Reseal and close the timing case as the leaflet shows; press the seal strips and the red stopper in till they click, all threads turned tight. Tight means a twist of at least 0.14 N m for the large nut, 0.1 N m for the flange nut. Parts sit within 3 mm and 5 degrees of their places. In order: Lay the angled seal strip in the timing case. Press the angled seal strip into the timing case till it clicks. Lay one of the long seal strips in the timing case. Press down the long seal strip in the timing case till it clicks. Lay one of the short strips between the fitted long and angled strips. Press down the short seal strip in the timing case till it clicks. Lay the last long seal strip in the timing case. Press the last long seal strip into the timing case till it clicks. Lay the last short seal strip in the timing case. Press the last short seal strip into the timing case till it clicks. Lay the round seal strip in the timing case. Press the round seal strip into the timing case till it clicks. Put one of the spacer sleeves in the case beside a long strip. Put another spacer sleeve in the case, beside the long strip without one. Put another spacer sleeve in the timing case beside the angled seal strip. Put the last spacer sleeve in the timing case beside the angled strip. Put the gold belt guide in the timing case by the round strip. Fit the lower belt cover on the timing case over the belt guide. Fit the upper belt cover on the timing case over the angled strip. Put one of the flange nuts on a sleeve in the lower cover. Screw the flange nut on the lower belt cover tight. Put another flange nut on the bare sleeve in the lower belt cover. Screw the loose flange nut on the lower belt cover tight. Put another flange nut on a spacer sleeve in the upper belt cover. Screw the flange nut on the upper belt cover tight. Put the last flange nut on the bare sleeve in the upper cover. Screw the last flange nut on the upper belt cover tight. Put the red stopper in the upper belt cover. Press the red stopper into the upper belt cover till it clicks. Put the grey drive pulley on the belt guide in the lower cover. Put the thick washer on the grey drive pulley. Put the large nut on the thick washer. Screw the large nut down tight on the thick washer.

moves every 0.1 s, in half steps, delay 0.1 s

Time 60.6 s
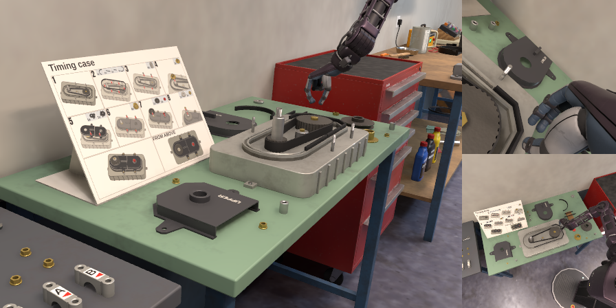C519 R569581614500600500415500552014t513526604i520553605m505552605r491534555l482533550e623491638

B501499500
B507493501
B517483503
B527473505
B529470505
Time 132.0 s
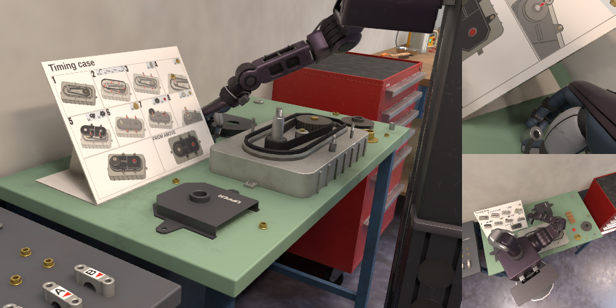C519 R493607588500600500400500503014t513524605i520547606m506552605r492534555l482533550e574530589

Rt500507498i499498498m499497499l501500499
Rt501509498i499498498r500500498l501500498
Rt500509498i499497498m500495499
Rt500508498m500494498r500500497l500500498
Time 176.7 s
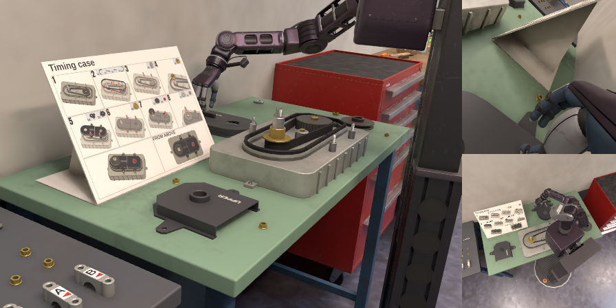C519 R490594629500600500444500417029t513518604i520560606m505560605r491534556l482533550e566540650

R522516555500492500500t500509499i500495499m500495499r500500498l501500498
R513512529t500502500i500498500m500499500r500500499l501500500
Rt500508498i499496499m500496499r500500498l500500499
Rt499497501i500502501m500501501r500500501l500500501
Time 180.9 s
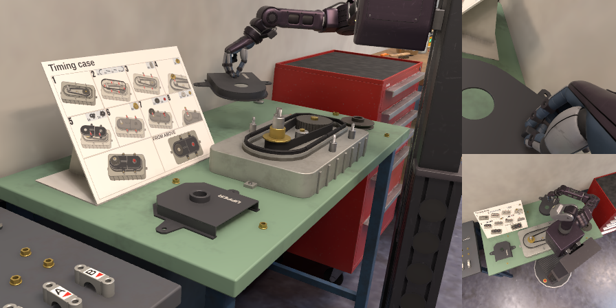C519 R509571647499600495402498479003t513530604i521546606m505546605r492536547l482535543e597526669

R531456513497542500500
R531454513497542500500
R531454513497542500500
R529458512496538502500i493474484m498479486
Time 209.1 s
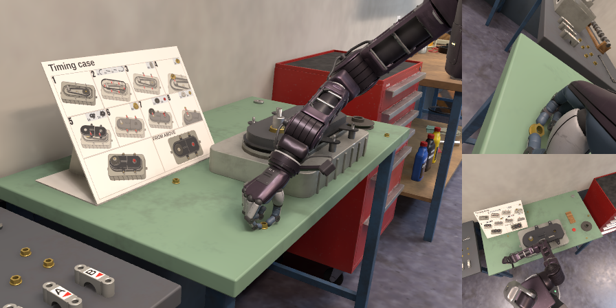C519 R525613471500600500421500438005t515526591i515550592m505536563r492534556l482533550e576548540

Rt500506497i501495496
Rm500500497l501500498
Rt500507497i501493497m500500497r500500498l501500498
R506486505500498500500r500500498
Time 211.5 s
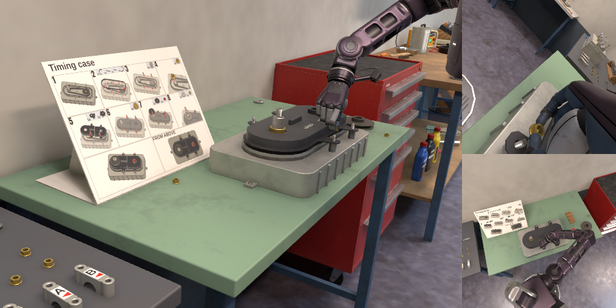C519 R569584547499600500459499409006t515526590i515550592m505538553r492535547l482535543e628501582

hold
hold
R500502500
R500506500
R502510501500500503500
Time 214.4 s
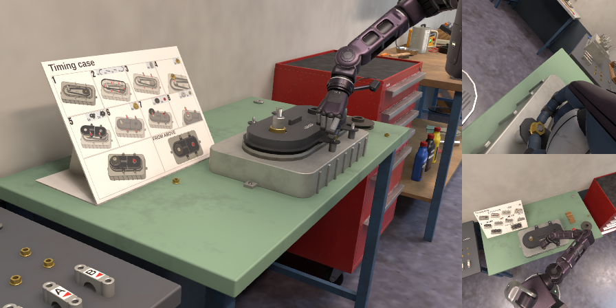C519 R570590549498600500459499409007t514525590i515552592m505538553r491536547l482535542e626503582

R482496490i500501500m500499505
R510498475m500498506r500498505l500499503
R540498474m500499506r500499504l501498505
R553498487m500500505
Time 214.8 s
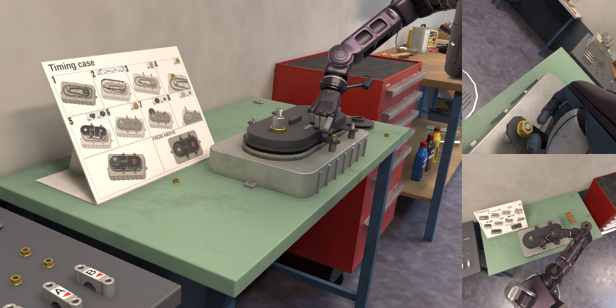C519 R567589548500600500460500408007t514525590i515553592m505536557r491535549l481535544e623504583

R551500501t505501500r500500502l501499503
R530500514498500499500t508502499
R490500525t502501500r500500502l500500502
R460500526
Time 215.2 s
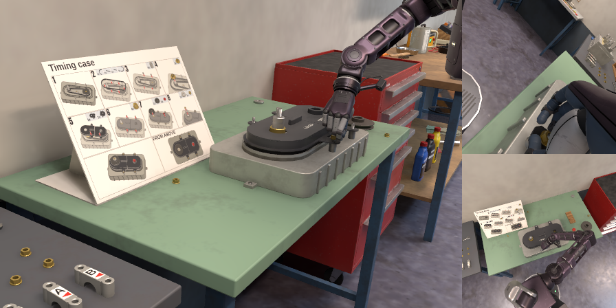C519 R575589548500600500460500408007t515525591i515553592m505536562r491534553l482533548e629502582

R445502509t499500500r500500502
R444500498
R455500486
R499502473i499499499
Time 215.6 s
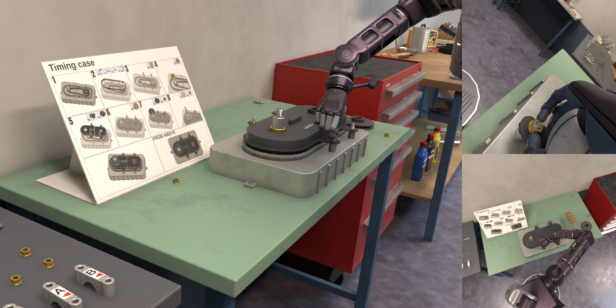C519 R568589550500600500460500408007t515526591i515554592m505536562r491534555l482533550e624504582

R540498471
R558496483
R556498502
R535500514t510502499
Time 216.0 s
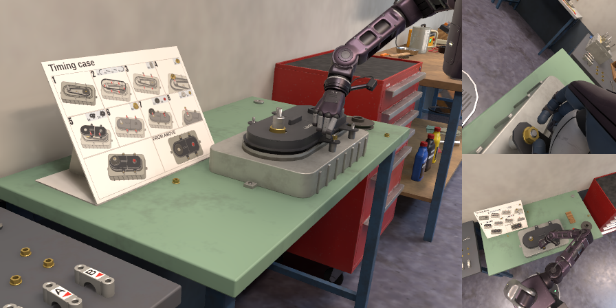C519 R569589547500600500460500408009t507524591i515553591m505536562r491534555l482533550e626503583

R490498525t503502499
R458500525t500501500
R445502509t499500500e456506503
R443500497e455506501
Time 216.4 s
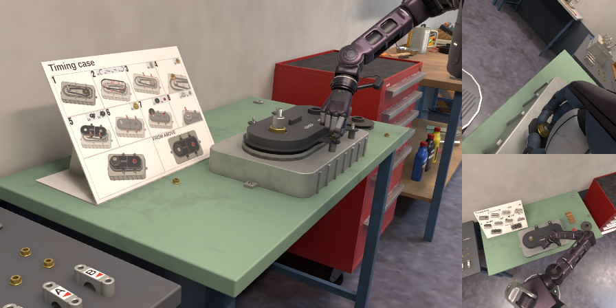C519 R573590550501600499461500408007t515526590i515553591m505536562r491534555l482533550e627503582

R455500488i499500501e470500501
R499504473
R541498472
R558496483
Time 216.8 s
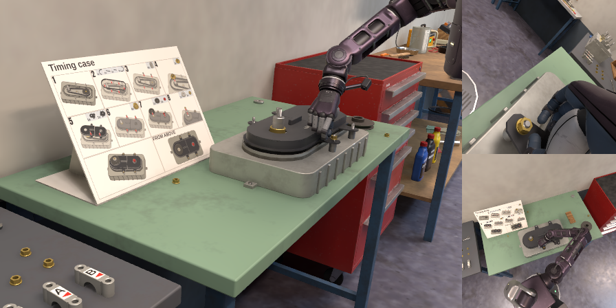C519 R566590548501600500460500408007t515525590i515554592m505536562r491534555l482533550e622503583

R554498501
R528498513t507503498
R487498525t502501499
R458500525
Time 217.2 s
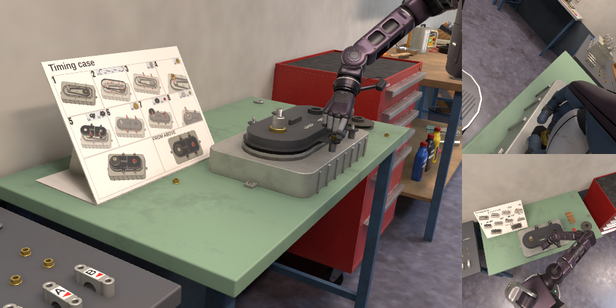C519 R575589548500600500460500408007t515525590i515553592m505536562r491534555l482533550e629502582

R447502511t499500500
R444500498
R455500486i498501501
R496504473
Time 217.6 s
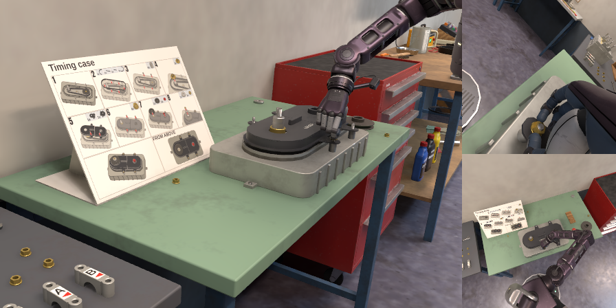C519 R569589550500600500460500408007t515526590i515554592m505536562r491534555l482533550e623504582

R539500472
R558496483
R556498502t504500500
R538500514t510501500
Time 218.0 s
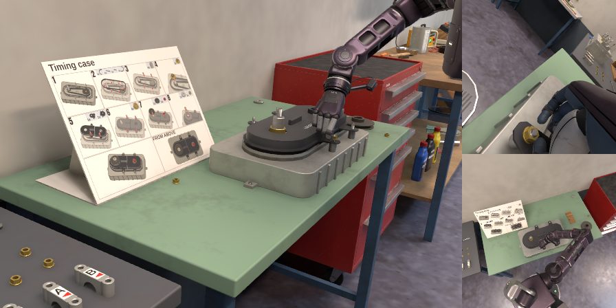C519 R569590547499600500460500408008t506525591i515554592m505536562r491534555l482533550e626503583

R490498525
R458500522t501500500
R443502509
R444500498t499500500
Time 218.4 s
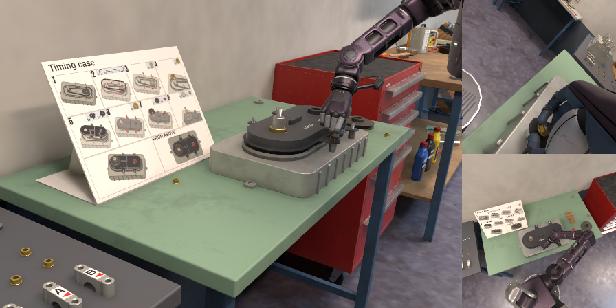C519 R573590550501600499461500408007t515526591i515553591m505536562r491534555l482533550e627503582

R453498487e470500501
R492504475
R536500473
R558496483
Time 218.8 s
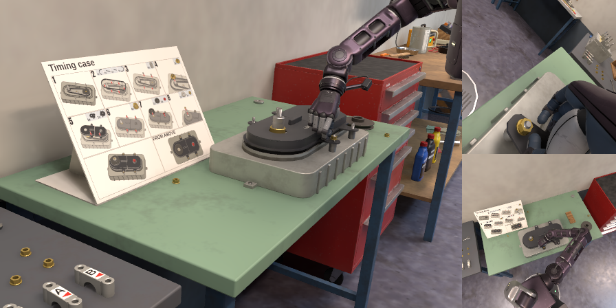C519 R566590548501600500460500408007t515526591i515554592m505536562r491534555l482533550e622504583

R557498500
R537498515t510502499
R491498526
R458500525t501500500
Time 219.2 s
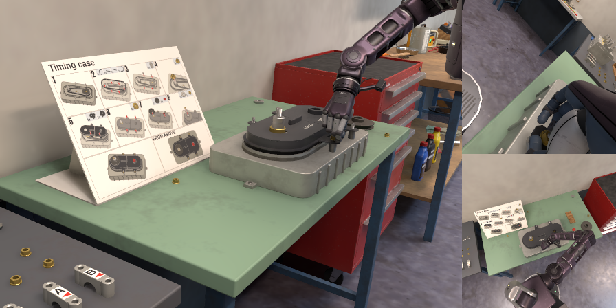C519 R575590548500600500460500408008t514525591i515554592m505536562r491534555l482533550e629502582

R444502508t499500500
R439500501
hold
R474504499
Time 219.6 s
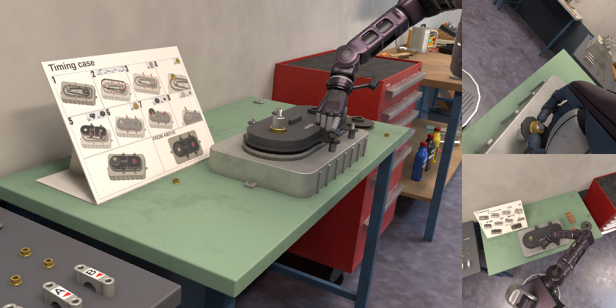C519 R568589550500600500460500408007t515526591i515554592m505536562r491534555l482533550e623504582

hold
Rm500500501
hold
hold
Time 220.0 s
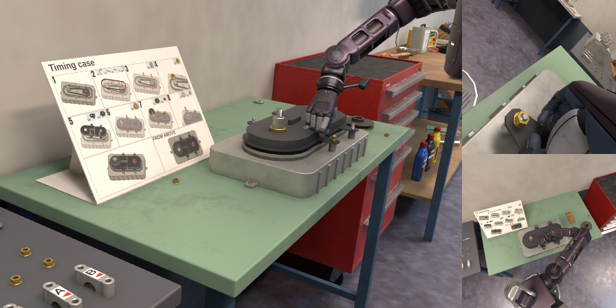C519 R565590550500600500460500408007t515526591i515554592m505536562r491534555l482533550e621504583

R507498485
R519498471500502500500
R540498468
R552498481
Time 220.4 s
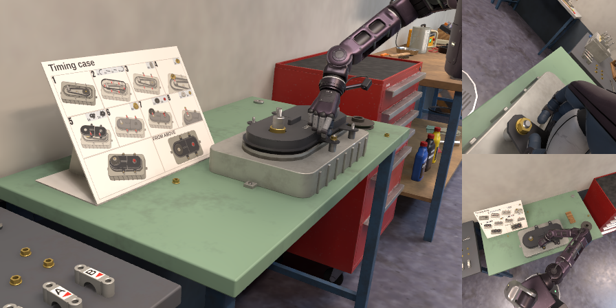C519 R566590548500600500460500408007t515526591i515554592m505536563r491534555l482533550e622504583

R552500499
R539502512t509502499
R499500523
R465500526t501501500
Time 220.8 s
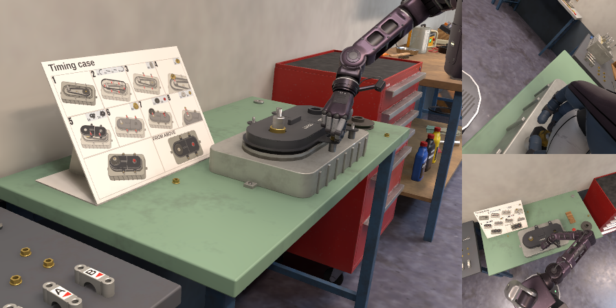C519 R574590548500600500459500409008t514525591i515554592m505536563r491534555l482533550e629503582

R447500513
R443500500t499500500e456502503
R460500485
R499502470
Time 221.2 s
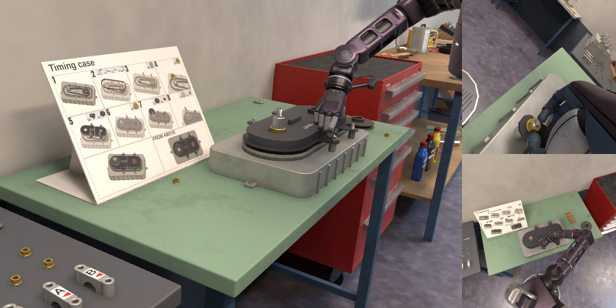C519 R568590550500600500459500409007t515526591i515555592m505536563r491534555l482533550e623504582

R537498468
R555498481502500501500
R555500499
R544500513t510501500
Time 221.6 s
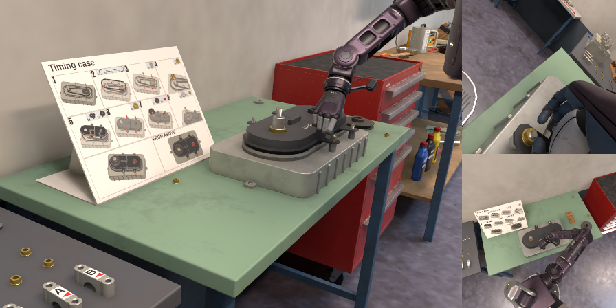C519 R569590547499600500459500409008t506525591i515554592m505536563r491534555l482533550e625503583

R502498523t507502499
R465500526t502501500
R446502512t499500500
R443500500
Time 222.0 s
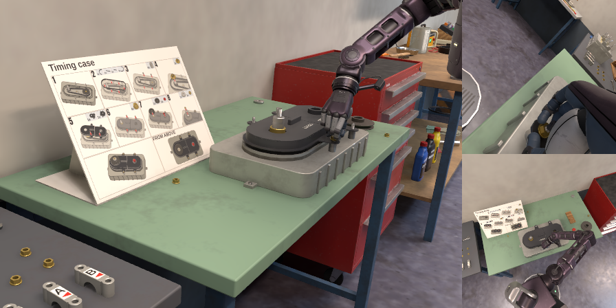C519 R573590550500600500460500408007t516526590i515554591m505536563r491534555l482533550e627503582

R458500488
R497502472
R536498470
R556496479
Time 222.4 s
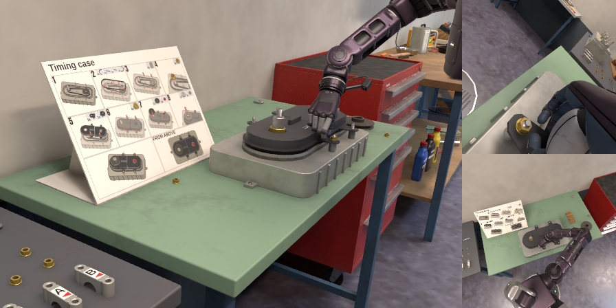C519 R566590548500600500459500409007t515526590i515554592m505536563r491534555l482533550e622504583

R554500498
R539500512t508502499
R498500524t504502499
R465500526t501501500
